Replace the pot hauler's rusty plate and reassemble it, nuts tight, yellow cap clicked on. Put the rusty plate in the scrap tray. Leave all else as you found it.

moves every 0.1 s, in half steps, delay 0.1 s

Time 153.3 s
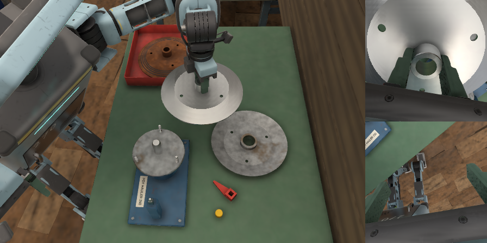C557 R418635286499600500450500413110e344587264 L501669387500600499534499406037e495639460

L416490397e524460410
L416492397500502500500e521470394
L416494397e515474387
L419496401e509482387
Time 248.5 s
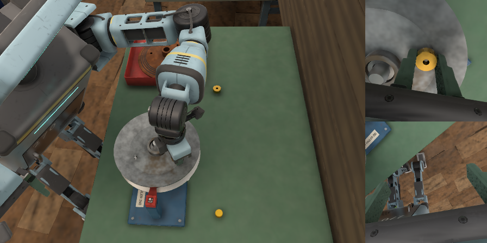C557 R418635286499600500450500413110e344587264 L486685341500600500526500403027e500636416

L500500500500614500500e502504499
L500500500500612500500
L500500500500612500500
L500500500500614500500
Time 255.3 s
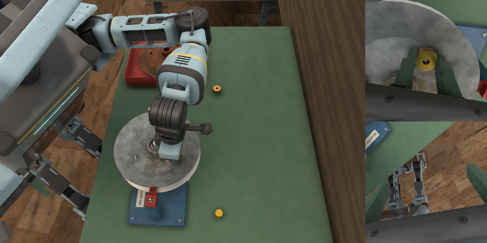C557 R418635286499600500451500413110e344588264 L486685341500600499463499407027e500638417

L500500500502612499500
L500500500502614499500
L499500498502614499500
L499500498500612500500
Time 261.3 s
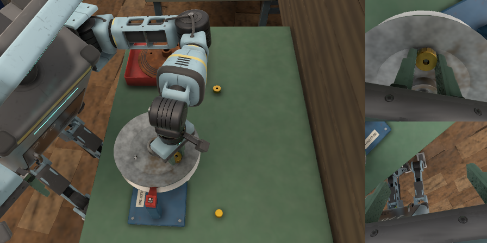C557 R418635286499600500451500413110e344587264 L486686341500600500419500442027e500639416

L499500498500614500500
L499500498500614500500
L499500498500612500500
L499500498500612500500
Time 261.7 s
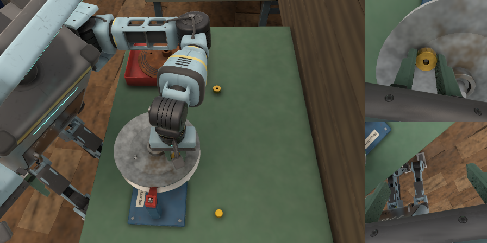C557 R418635286499600500451500413110e344587264 L486686341500600499403500523027e500642416

L499500498500614500500
L499500498500614500500e500500500
L499500498500614500500
L498500499500614500500
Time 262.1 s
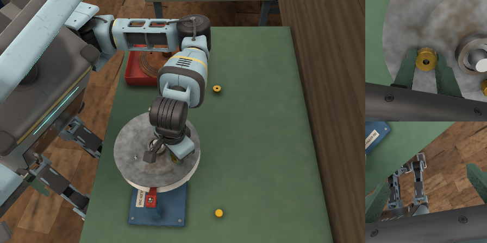C557 R418635286499600500451500413110e344587264 L486686341500600499452500588027e500642416

L498500499500614500500
L498500499500614500500
L498500499500614500500
L498500499500616500500
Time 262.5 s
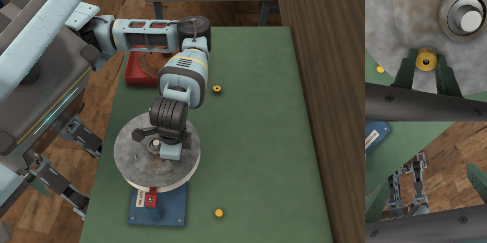C557 R418635286499600500451500413110e344587264 L486686341500600499533501594027e500644416

L499500498500612500500
L499500498500576500500
L499500498500532500500
L498500499500510500500
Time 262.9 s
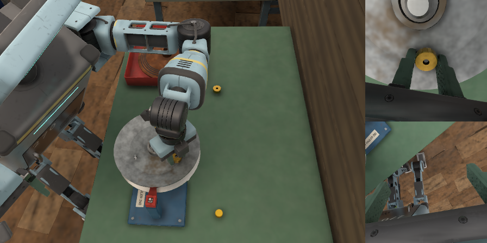C557 R418635286499600500450500413110e344587264 L486686341500600500582500557029e500645415

hold
L498500499500502500511
hold
hold
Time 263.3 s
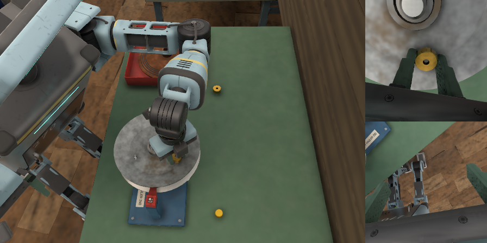C557 R418635286499600500450500413110e344587264 L485686341500600500584500555039e500646415

hold
L502498501
L502484501
L504468505500496500500e500474506
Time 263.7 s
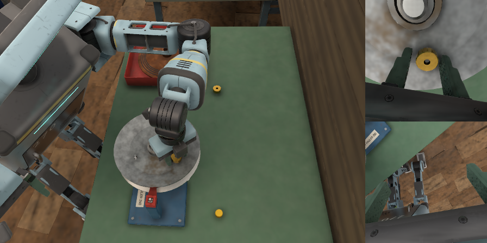C557 R418635286499600500450500413110e344587264 L486684341500600500584500555040e500645415

L514466535500468500500e504478536
L533474576500434500503e508490577
L545484604500416500500e506496605
L548492613500412500500e498496615
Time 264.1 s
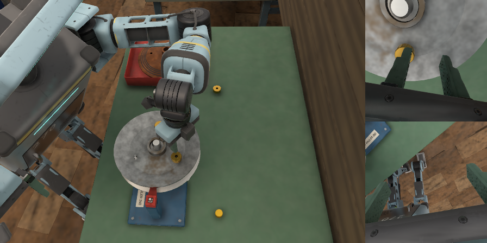C557 R418635286499600500451500413110e344587264 L492678355500600499555500584043e501641429

L548498615500412500500e489500620
L548496615500414500500e480500616
L549498617500414500500
L549502617501414502500
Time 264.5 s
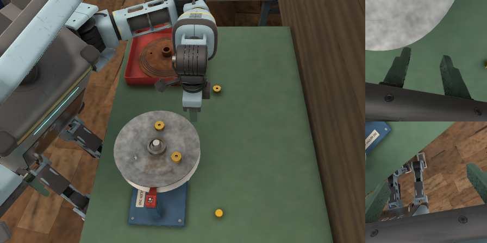C557 R417635286499600500451500413110e344587264 L502678381500600499492501600043e497642455

L548508615502410501500
L548514615502406499500
L547526611502400499500
L546540607500394500500
